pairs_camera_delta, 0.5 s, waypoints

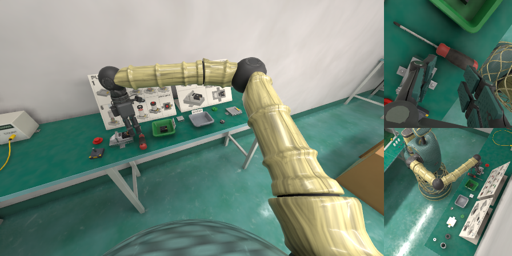R -279 3 608, 3 78 63, 58 50 -64, 48. Head -6 41. Camera 497, 0 -75 -66

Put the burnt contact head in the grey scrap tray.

position x=-18 y=-13 z=-3 rotation rx=+1.1 ry=+46.3 rz=+40.6 | head pan=+0.2 tilt=+0.0
